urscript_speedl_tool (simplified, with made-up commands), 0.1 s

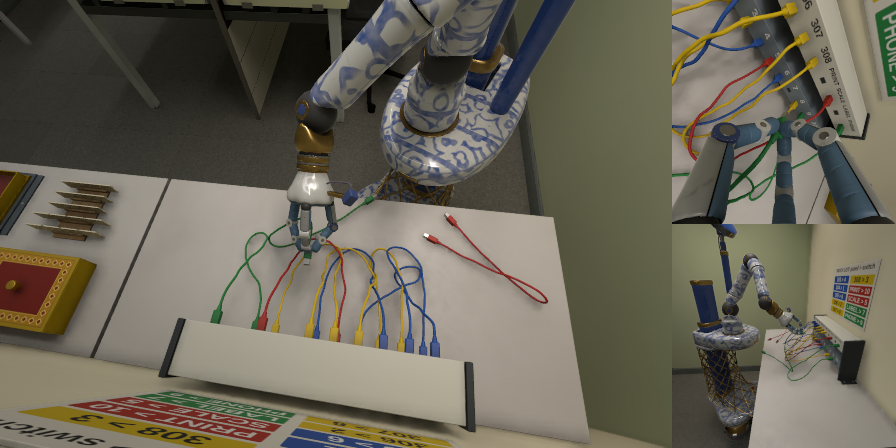R -85 564 216, -12 64 -76, -90 -39 -19, 5, tips 0 -15 144, 3 1 144, -12 7 146. Base. Camera 1566, -5 90 42, 100 5 0

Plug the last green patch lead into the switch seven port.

speedl(in_tool([-0.062, -0.022, 0.169, -0.17, 0.21, 0.01]), a=5)
rq_move(255)
set_thumb([0.000, 0.000, 0.000])
set_index([0.000, 0.000, 0.000])
set_middle([0.000, 0.000, 0.000])
set_base([0.000, 0.000, 0.00])
